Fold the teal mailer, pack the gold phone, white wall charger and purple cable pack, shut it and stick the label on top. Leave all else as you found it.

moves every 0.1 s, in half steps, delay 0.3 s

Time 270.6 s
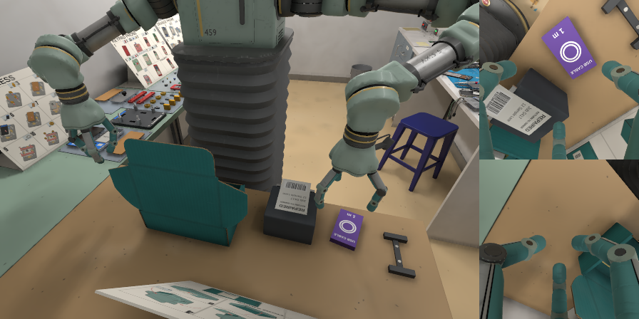C538 R405597384499600500599500486036t500474646i522513647m478513646e364553439 L556612353500600500582500443108t500562646i554469647m447469647e613521379

L498508502
hold
hold
hold
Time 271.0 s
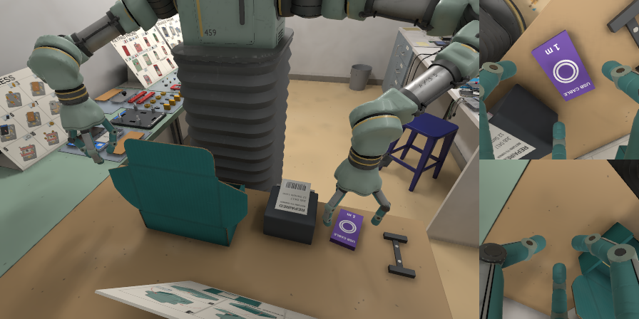C538 R404597383500600500599500486036t500474646i522513647m478513646e364553439 L559623352500600500586500449108t500562646i554469647m447469647e613526379

hold
L498498502
hold
hold
hold
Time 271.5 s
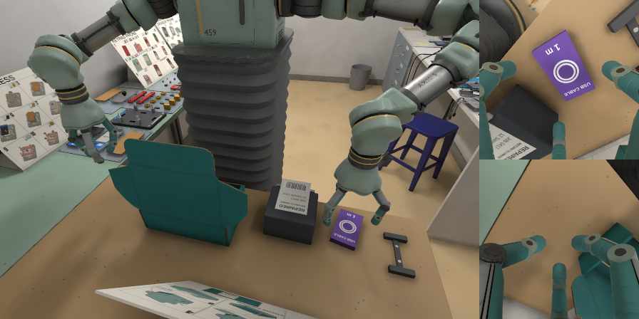C538 R404597384499600500599500486036t500474646i522513647m478513646e364553439 L559623352500600500586500449108t500562646i554469647m447469647e613526379

L499518504
L499540504
L498552502e475522478
L498550502
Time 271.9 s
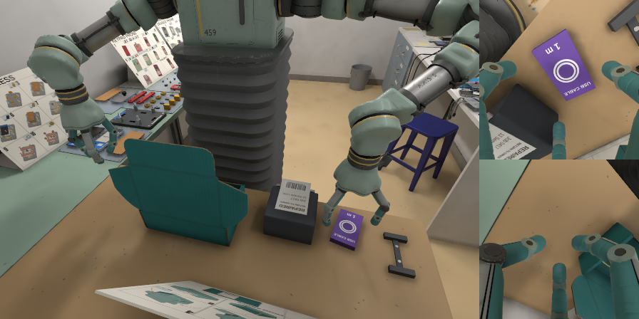C538 R404597383500600500599500486036t500474646i522513647m478513646e364553439 L559623352500600500586500449108t500562646i554469647m447469647e612526379

L500542502
L501532504
L499518504
hold
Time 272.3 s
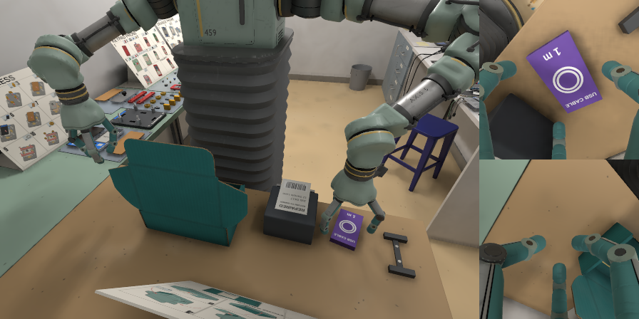C538 R404597383499600500599500486036t500474646i522513647m478513646e364553439 L559632352500600500586500449108t500562646i554469647m447469647e609530376

hold
hold
Lt500496501i496502500m504502500
Lt500488501i489506500m510506500
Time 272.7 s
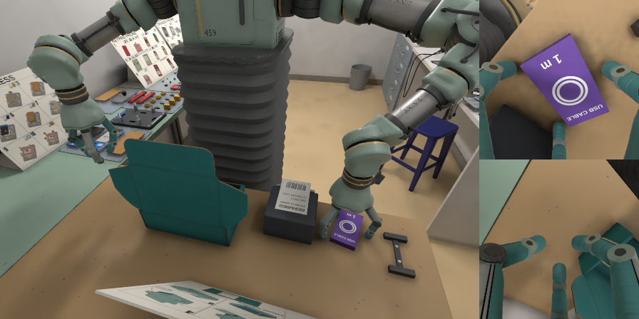C538 R404597384499600500599500486036t500474646i522513647m478513646e364553439 L559637352500600500586500449108t500562646i554469647m447469647e608532375

Lt500489500m510506500
Li489506500m510506500
Lt500496500i495502500m504502500
Lt500496500i495502500m504502500
Lt500499500
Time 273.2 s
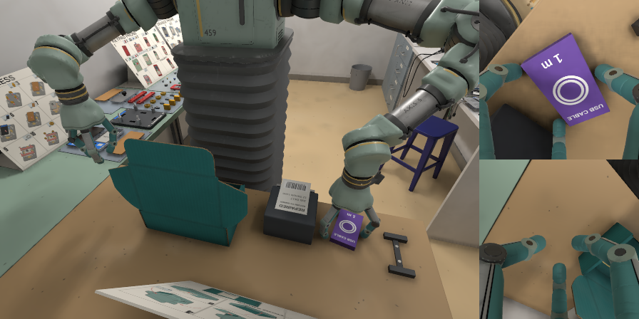C538 R404597384499600500599500486036t500474646i522513647m478513646e364553439 L559637352500600500586500449090t500552647i547473646m454474647e608532375

Lt500491499i481511497m519511497
Lt500479495i467519489m533519489
Lt500471492i464522484m536522484
L500496502t500478495i484515493m516515493
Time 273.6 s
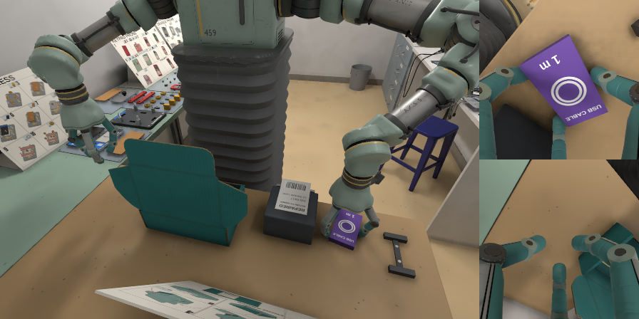C538 R404597384499600500599500486036t500474646i522513647m478513646e364553439 L559637352500600500586500449080t500549647i541476646m459476647e608532375

L500490502t500485498i508509502m492510502
L500480502t500490499i510504504m491504503
L500464502t500494500i511502503m489502503
L500450502t500497500i509500502m491500502
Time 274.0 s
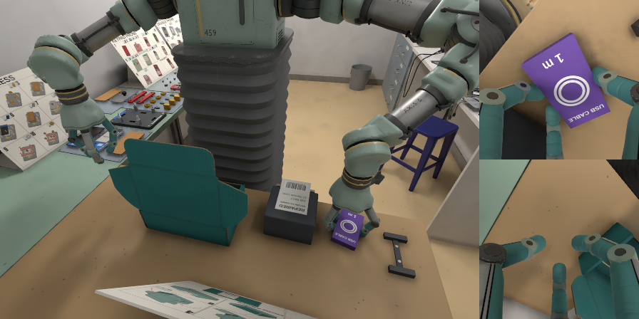C538 R404597383500600500599500486036t500474646i522513647m478513646e364553439 L559637352500600500586500449047t500549646i514482640m486482641e608532375

L500444502t500499500i508499501m492499501
L500446502t500501500i507499501m493499501
L500464502i506499501m494499501
L500482502t500496500i501502501m499502501
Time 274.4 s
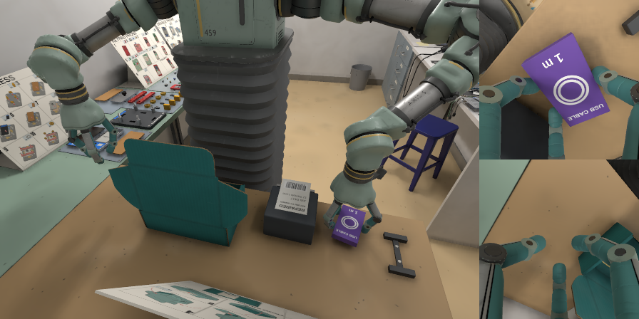C538 R404597383499600500599500486036t500474646i522513647m478513646e364553439 L559631352500600500586500449060t500550647i525480645m475480645e610530377

Lt500495500i501503501m499503501
Lt500495500i500503500m500503500
hold
L500476502500502500500t500497500i501502500m499502500
